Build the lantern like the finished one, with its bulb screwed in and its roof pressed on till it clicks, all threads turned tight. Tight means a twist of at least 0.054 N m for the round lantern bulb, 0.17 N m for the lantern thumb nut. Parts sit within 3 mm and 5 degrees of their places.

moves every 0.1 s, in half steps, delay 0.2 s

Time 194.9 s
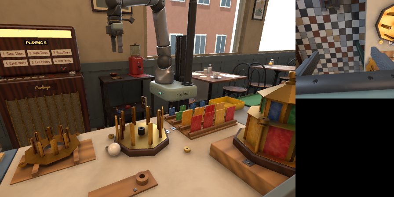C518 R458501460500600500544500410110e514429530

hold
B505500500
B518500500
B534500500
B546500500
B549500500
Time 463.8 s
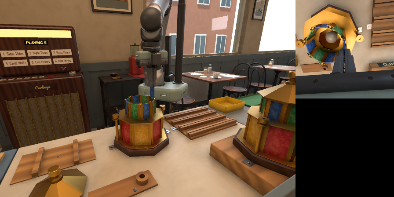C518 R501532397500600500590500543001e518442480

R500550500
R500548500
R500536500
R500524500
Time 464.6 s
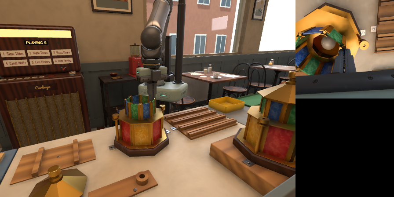C518 R501546397500600500590500543001e518445476

hold
hold
hold
R500490500
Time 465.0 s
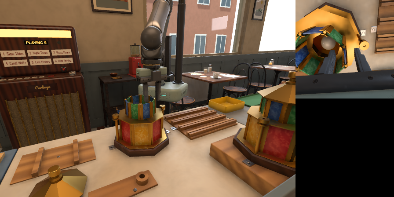C518 R501546397500600500590500544039e518445475

R500472500
R495452496
R485436484498502499500
R467442467496506501500
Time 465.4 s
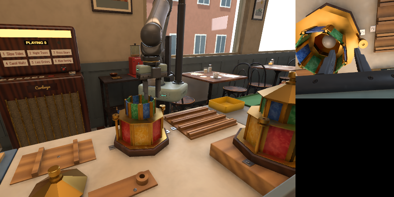C518 R501542397500600500590500544039e518444477

R446472444489514502500e492516476
R432504429483520505500
R427522420480522503500
R423526419478524503500
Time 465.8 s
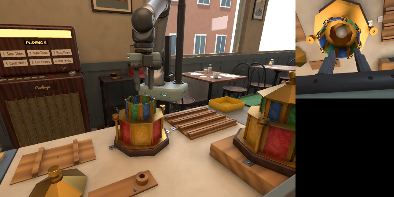C518 R492533388499600494593503537039e516445475

R423528419476524502500
R425530420474526501500
R423528419473526499500
R423528417471526498500
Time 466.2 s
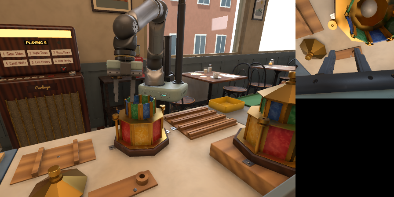C518 R475538370495597478598510519039e510454465

R423528419472526496500
R423526419472526496500
R423526419474524497500e457570459
R425528420474520495500e453582460
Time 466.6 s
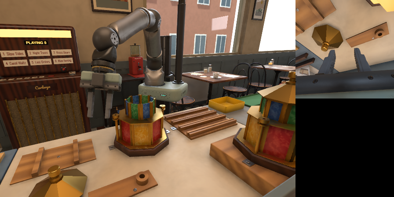C518 R458544352490591461600509497039e501465456

R425530420475518493500e441594462
R428538427479516494500
R444556442484512496500
R465564462491508497500
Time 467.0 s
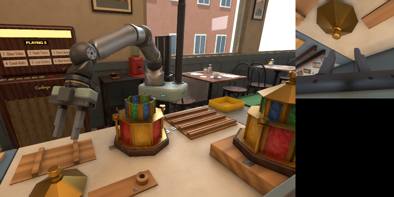C518 R442550335487584447598503481039e490483447

R483556481
R496538494
hold
R500504500
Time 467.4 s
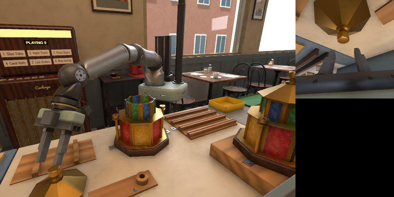C518 R435563328486581443597500476039e481503443

hold
hold
R499518502
R499534502
R499538502
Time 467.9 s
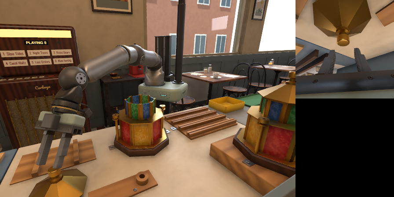C518 R435564328486581443597500476039e481504443

R499532502499500502500
R500520500
hold
hold
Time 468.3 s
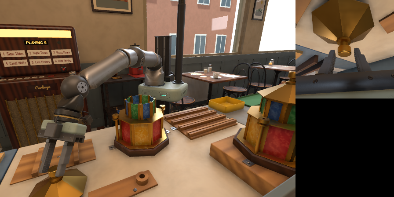C518 R435571329486581443597500476039e481506443

hold
R500500500500500500460
hold
hold
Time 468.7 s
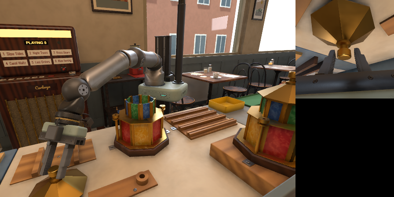C518 R435572328485581443597501476039e481507443

hold
R500496500
R500482500
R498460499
R500432500
